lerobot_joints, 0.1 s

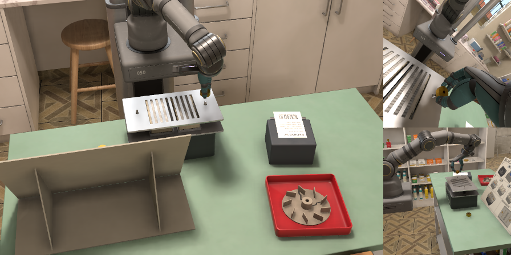R joints 9 53 35 54 -6 109 -141, 480 95 953, 0 0 -100, -95 30 0, 21, tips 14 22 104, 20 55 106, 5 55 105. Torso joints 513. Base. Camera 1567 -180 1748, -75 16 -64, 22 98 0
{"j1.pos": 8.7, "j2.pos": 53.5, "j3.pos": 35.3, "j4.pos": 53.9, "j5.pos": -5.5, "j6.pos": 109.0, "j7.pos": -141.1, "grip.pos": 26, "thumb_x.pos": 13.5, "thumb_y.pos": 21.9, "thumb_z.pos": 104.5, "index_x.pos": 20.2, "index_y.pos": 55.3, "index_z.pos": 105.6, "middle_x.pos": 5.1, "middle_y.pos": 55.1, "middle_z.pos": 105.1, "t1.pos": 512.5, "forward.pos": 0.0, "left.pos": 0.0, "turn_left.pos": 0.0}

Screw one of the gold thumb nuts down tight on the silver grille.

{"j1.pos": 8.8, "j2.pos": 53.5, "j3.pos": 35.3, "j4.pos": 54.6, "j5.pos": -5.6, "j6.pos": 108.3, "j7.pos": -141.1, "grip.pos": 7, "thumb_x.pos": 15.9, "thumb_y.pos": 42.1, "thumb_z.pos": 98.4, "index_x.pos": 18.3, "index_y.pos": 43.5, "index_z.pos": 101.7, "middle_x.pos": 4.7, "middle_y.pos": 46.6, "middle_z.pos": 102.0, "t1.pos": 512.5, "forward.pos": 0.2, "left.pos": 0.0, "turn_left.pos": 0.0}
